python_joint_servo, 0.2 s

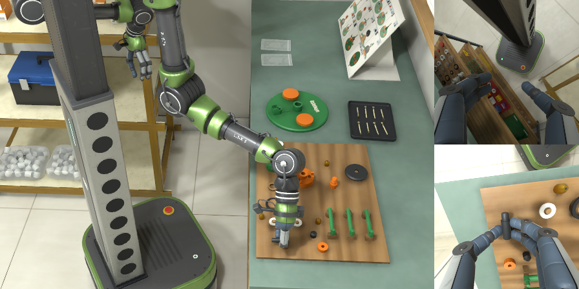R joints 62 -2 86 -37 -66 -110, 215 -599 893, 0 0 -100, 52 85 0, 10, tips 0 -15 145, 12 13 147, -12 13 147. L joints -5 -48 128 -15 -95 -75, 117 189 962, -10 -39 -92, -24 90 -36, 50, tips 0 34 145, 12 -33 146, -12 -33 146. Torso joints 825. Base. Camera -351 -1330 2118, 33 64 -69, 89 -46 -1
right.servo_j([1.075, -0.034, 1.496, -0.653, -1.155, -1.924])
right.gripper.move(0.010)
right.move_thumb(0.000, -0.015, 0.145)
right.move_index(0.012, 0.013, 0.147)
right.move_middle(-0.012, 0.013, 0.147)
left.servo_j([-0.093, -0.842, 2.236, -0.260, -1.655, -1.305])
left.gripper.move(0.050)
left.move_thumb(0.000, 0.034, 0.145)
left.move_index(0.012, -0.033, 0.146)
left.move_middle(-0.012, -0.033, 0.146)
torso.move(0.825)
base.move(0.000, 0.000, 0.000)

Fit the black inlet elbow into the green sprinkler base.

right.servo_j([1.075, -0.045, 1.584, -0.635, -1.216, -1.973])
right.gripper.move(0.000)
right.move_thumb(0.000, -0.003, 0.140)
right.move_index(0.012, 0.003, 0.143)
right.move_middle(-0.012, 0.001, 0.142)
left.servo_j([-0.092, -0.842, 2.236, -0.261, -1.655, -1.306])
left.move_thumb(0.000, 0.034, 0.146)
